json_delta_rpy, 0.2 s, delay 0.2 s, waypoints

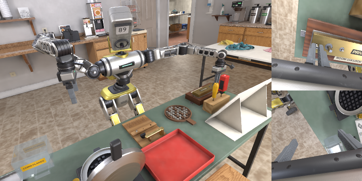R 330 -392 335, 0 0 -100, 96 -29 0, 110. L 368 643 97, 0 -4 -100, 1 -100 4, 8. Base. Camera 1025 -470 671, -77 44 -47, 53 85 -8

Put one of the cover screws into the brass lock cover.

{"right": {"position": {"x": 0.1, "y": 0.5, "z": -0.1}, "rotation": {"roll": 0.0, "pitch": 0.0, "yaw": 0.5}}, "left": {"position": {"x": -0.2, "y": 1.0, "z": -7.4}, "rotation": {"roll": 0.0, "pitch": 0.0, "yaw": -0.5}, "grip": 0.00}, "base": {"forward": -0.1, "left": 0.0, "turn_left": 0.0}}
